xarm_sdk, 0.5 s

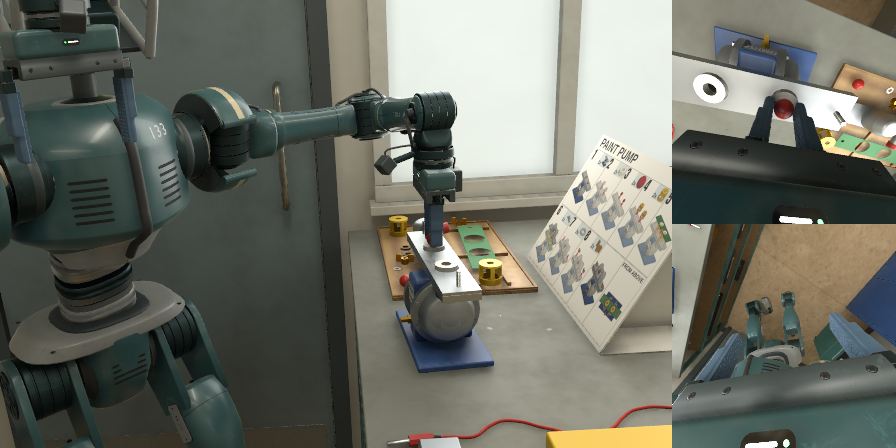R 320 -148 425, 0 0 -100, 0 -100 0, 110. L 386 396 172, 0 0 -100, -77 64 0, 26. Base. Camera 1057 -465 558, -69 65 -31, 70 71 -6
right.set_servo_cartesian([319.5, -148.1, 425.5, -179.9, 0.1, 0.0])
right.set_gripper_position(850)
left.set_servo_cartesian([386.0, 396.5, 172.3, 179.9, -0.2, -129.8])
left.set_gripper_position(199)
base.move(0.0, 0.0, 0.0)

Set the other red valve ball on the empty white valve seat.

left.set_servo_cartesian([386.0, 396.5, 191.2, 179.9, -0.2, -129.8])
left.set_gripper_position(264)
